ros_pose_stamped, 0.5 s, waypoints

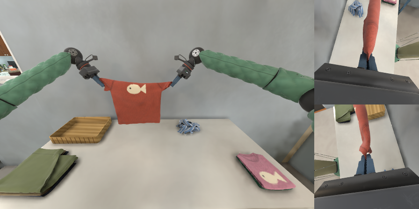R 809 -96 1285, 0 61 -79, 100 0 0, 3. L 808 346 1285, 0 -62 -79, -100 0 0, 3. Base. Head 0 25. Camera 157 1 1458, 90 0 -43, 0 -100 0
right_pose: {position: {x: 0.8092, y: -0.0958, z: 1.2850}, orientation: {x: -0.668, y: -0.670, z: -0.229, w: 0.229}}
right_gripper: {position: 0.0033}
left_pose: {position: {x: 0.8083, y: 0.3456, z: 1.2847}, orientation: {x: 0.668, y: -0.668, z: 0.232, w: 0.231}}
left_gripper: {position: 0.0033}
base: {forward: 0.0000, left: 0.0000, turn_left: 0.000}
head: {pan: 0.001, tilt: 0.438}

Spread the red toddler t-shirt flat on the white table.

right_pose: {position: {x: 0.8221, y: -0.1045, z: 1.2779}, orientation: {x: -0.671, y: -0.674, z: -0.219, w: 0.220}}
right_gripper: {position: 0.0015}
left_pose: {position: {x: 0.8212, y: 0.3362, z: 1.2767}, orientation: {x: 0.668, y: -0.667, z: 0.233, w: 0.231}}
base: {forward: 0.0001, left: 0.0004, turn_left: 0.001}
head: {pan: -0.001, tilt: 0.441}
